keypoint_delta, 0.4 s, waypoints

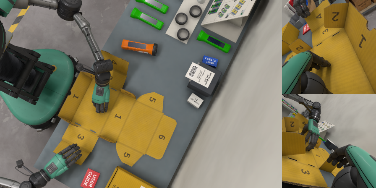R -301 1266 -33, 45 80 39, 60 -60 53, 63, tips 15 7 125, 21 85 125, 4 86 125, -12 86 122, -27 88 109. L -189 1323 210, 1 100 -1, 23 1 97, 82, tips 14 0 126, 20 -92 128, 4 -103 125, -13 -102 122, -28 -99 105. Base. Camera 1339, 0 99 17, 100 0 0

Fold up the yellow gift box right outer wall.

R525445536498495517479497522t501502499i500500500m500500500r500500500 L502518502494500489501502518t501492500i500499499m500502500r500500500l500499500 B500500500
